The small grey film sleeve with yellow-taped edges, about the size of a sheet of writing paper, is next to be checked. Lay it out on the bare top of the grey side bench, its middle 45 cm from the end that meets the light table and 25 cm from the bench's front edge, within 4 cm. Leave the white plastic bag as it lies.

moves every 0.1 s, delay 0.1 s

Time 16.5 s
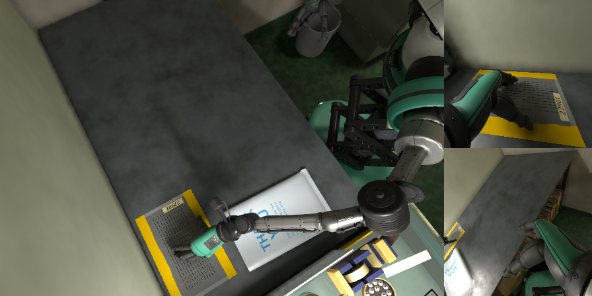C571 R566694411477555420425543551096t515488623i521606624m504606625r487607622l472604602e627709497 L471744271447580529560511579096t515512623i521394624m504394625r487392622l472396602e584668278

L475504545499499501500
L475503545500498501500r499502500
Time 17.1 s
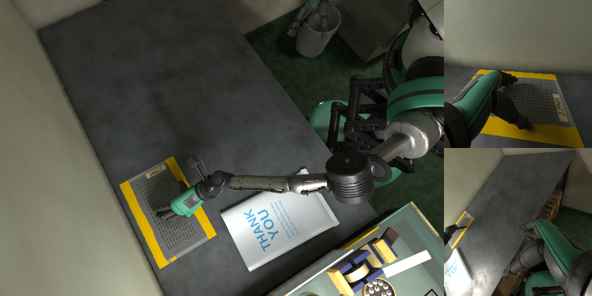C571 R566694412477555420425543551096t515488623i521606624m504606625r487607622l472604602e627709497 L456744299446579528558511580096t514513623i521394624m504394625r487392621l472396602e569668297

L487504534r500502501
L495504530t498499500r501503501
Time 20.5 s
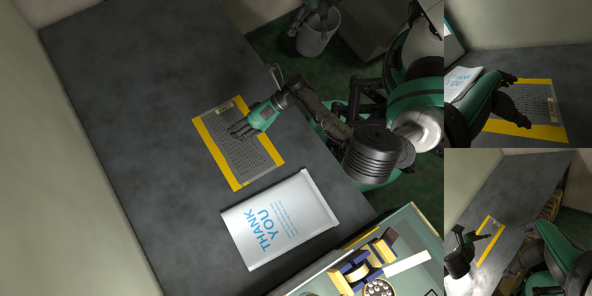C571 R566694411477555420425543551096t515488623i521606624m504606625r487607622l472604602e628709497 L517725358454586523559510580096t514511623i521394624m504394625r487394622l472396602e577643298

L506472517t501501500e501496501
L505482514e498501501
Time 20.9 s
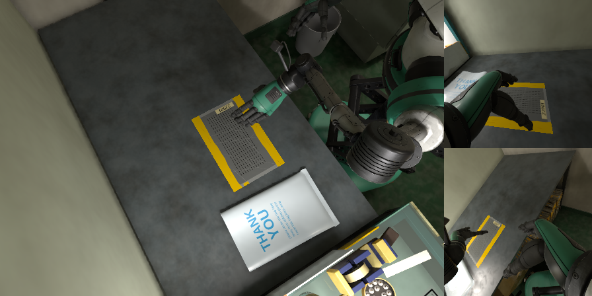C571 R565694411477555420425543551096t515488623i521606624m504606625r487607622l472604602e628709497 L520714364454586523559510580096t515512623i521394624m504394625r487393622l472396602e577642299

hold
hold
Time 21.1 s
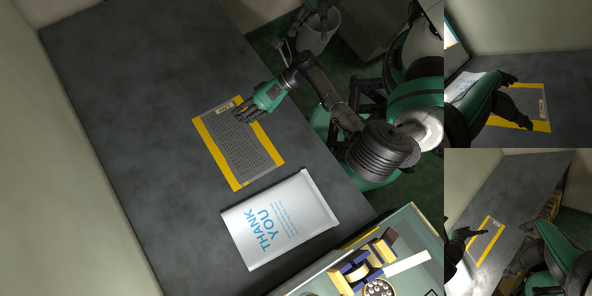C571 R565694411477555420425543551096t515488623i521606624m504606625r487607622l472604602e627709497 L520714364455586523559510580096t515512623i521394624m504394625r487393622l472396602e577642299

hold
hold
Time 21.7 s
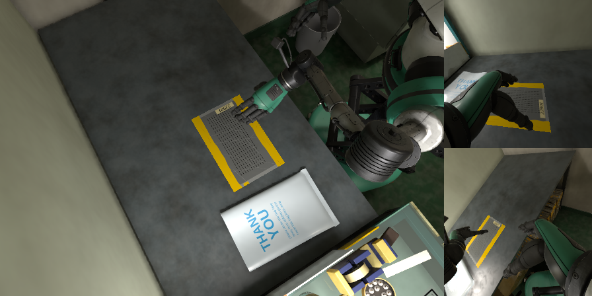C571 R565694411477555420425543551096t515488623i521606624m504606625r487607622l472604602e627709497 L520714364454586523559510580096t515512623i521394624m504394625r487393622l472396602e577642299

hold
hold
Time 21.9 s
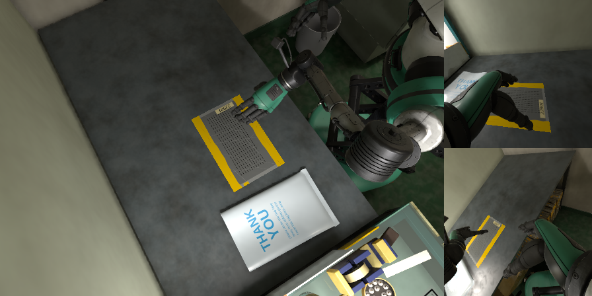C571 R565694411477555420425543551096t515488623i521606624m504606625r487607622l472604602e627709497 L520714364454586523559510580096t515512623i521394624m504394625r487393622l472396602e577642299

done
